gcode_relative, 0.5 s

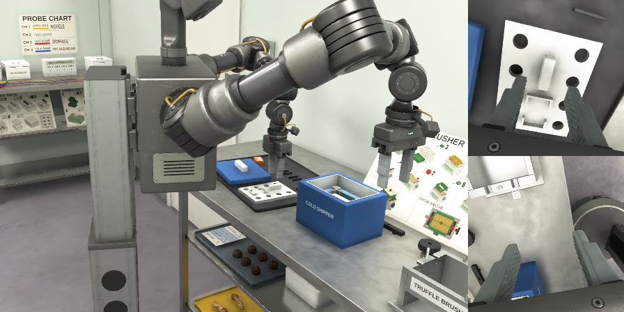R 481 -347 293, 0 0 -100, -93 -36 0, 56. L 409 271 77, 0 -1 -100, 28 -96 0, 42. Base. Camera -44 -1225 666, 19 93 -32, 98 -19 3

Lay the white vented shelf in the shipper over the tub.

T2 G91 G1 X-0.4 Y0.3 Z-5.3 A0.2 B0.0 C0.2 S41.7
